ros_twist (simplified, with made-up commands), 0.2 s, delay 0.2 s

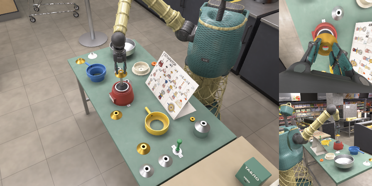R 651 -459 268, 0 0 -100, -55 83 0, 36. Base. Camera 1599 177 1192, -62 -33 -71, -47 89 0

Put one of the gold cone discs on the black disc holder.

twist: {linear: {x: 0.002, y: -0.002, z: -0.113}, angular: {x: 0.00, y: 0.00, z: 0.00}}
gripper: {position: 0.028}
cmd_vel: {linear: {x: 0.000, y: 0.000}, angular: {z: 0.00}}
